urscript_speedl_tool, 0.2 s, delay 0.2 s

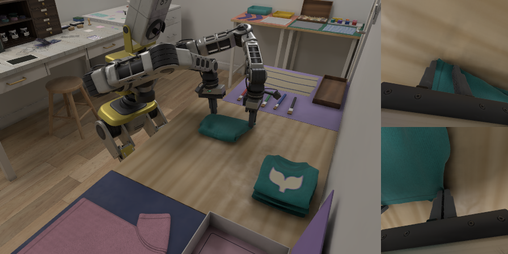R 110 636 1072, 15 98 -9, -89 17 42, 2. L 269 641 994, 3 100 -2, -42 0 -91, 33. Base. Camera 660, 0 56 83, 100 -1 0

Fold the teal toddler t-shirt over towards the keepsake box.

speedl(in_tool([0.000, 0.000, 0.000, 0.00, 0.00, 0.00]), a=5) # right
rq_move(246) # right
speedl(in_tool([0.000, 0.003, 0.012, 0.00, 0.00, 0.00]), a=5) # left
rq_move(179) # left
set_base([0.000, 0.000, 0.00])
